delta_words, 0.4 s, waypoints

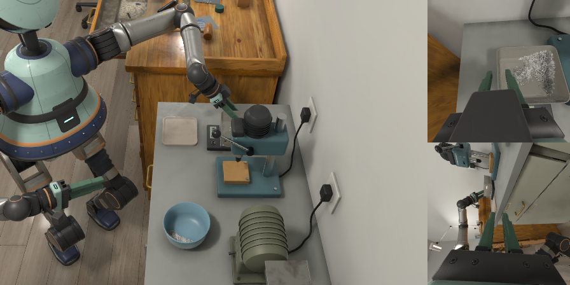R -274 1020 731, 80 22 56, -17 98 -13, 16. L 149 1022 1048, 64 77 0, 5 -4 -100, 30. Camera 1075, 5 74 67, 100 -7 0

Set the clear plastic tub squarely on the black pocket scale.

R right 0 tipaway 0 L up 1 tipaway 0 close 30
